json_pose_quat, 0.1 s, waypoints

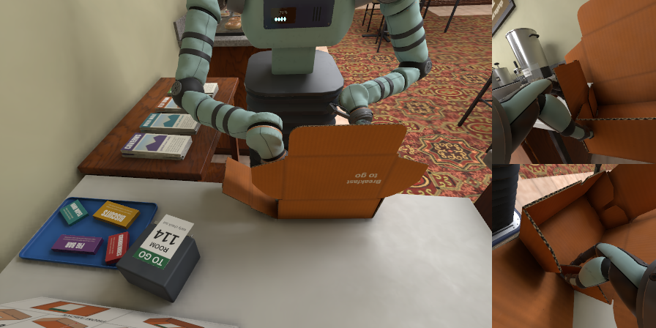R 441 -45 807, 15 -30 -94, 4 95 -29, 18, tips 12 35 104, 17 46 105, 4 85 106. L 347 177 861, 61 -21 -77, -72 -56 -42, 62, tips 12 -1 105, 18 -76 105, 3 -76 105. Base. Camera 894 -72 1324, -75 -9 -66, -7 100 -6
{"right": {"position": [0.441, -0.045, 0.807], "rotation": [0.077, 0.009, 0.986, -0.150], "gripper": 0.018, "thumb": [0.012, 0.035, 0.104], "index": [0.017, 0.046, 0.105], "middle": [0.004, 0.085, 0.106]}, "left": {"position": [0.347, 0.177, 0.861], "rotation": [0.062, -0.816, 0.466, -0.337], "gripper": 0.062, "thumb": [0.012, -0.001, 0.105], "index": [0.018, -0.076, 0.105], "middle": [0.003, -0.076, 0.105]}, "base": [0.000, 0.000, 0.000]}

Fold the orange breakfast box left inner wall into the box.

{"right": {"position": [0.440, -0.048, 0.798], "rotation": [0.071, 0.005, 0.983, -0.167], "gripper": 0.003, "thumb": [0.012, 0.051, 0.097], "index": [0.017, 0.037, 0.101], "middle": [0.007, 0.091, 0.106]}, "left": {"position": [0.347, 0.170, 0.866], "rotation": [0.146, -0.749, 0.543, -0.350], "gripper": 0.046, "thumb": [0.015, -0.005, 0.105], "index": [0.018, -0.075, 0.106], "middle": [0.004, -0.076, 0.105]}, "base": [0.000, -0.001, -0.001]}
